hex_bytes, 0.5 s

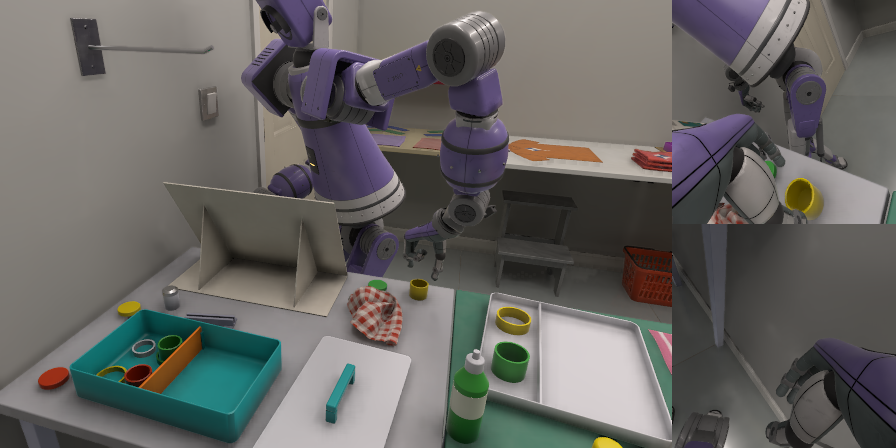R -224 704 1271, 40 92 4, -91 40 -8, 30, tips 15 24 124, 21 69 126, 4 69 125, -12 70 122. L 210 493 894, 0 100 0, 63 0 -78, 36, tips 15 -11 124, 15 -82 126, 7 -43 74, -10 -40 66. Base. Camera 1388, 1 40 92, 100 -2 0

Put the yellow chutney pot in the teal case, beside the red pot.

800800800800800800AFF8008008008008008008008008008008008007E87F18FF800800800AED7FF7BC80080082D800800800800800800800800800800
